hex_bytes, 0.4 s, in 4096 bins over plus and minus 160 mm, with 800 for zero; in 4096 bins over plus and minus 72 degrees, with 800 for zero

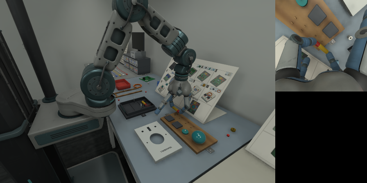R 194 365 535, 0 100 0, -44 0 90, 46, tips 0 -30 157, 124 0 138, 0 35 159, -66 0 158. Base. Camera 1224, -1 45 90, 100 2 0

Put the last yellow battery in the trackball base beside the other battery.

9C1C287B7800800800CE6800800800800800800800800800800800800800800800
